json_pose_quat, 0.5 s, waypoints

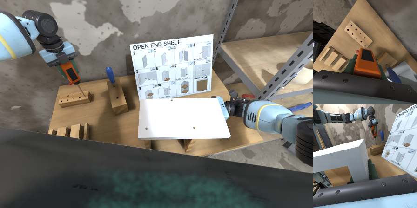R 482 -114 105, -17 99 3, 99 17 0, 18. L 521 458 203, -1 1 -100, 79 -62 -1, 42. Base. Head 9 53. Camera 96 11 626, 59 9 -80, 15 -99 0
{"right": {"position": [0.482, -0.114, 0.105], "rotation": [0.547, -0.450, -0.533, -0.462], "gripper": 0.018}, "left": {"position": [0.521, 0.458, 0.203], "rotation": [0.004, -0.899, -0.438, 0.002], "gripper": 0.042}, "base": [0.000, 0.000, 0.000], "head": [0.149, 0.929]}

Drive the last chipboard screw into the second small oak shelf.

{"right": {"position": [0.480, -0.115, 0.102], "rotation": [0.546, -0.447, -0.535, -0.465], "gripper": 0.001}, "left": {"position": [0.521, 0.458, 0.193], "rotation": [0.003, -0.899, -0.437, 0.004], "gripper": 0.032}}
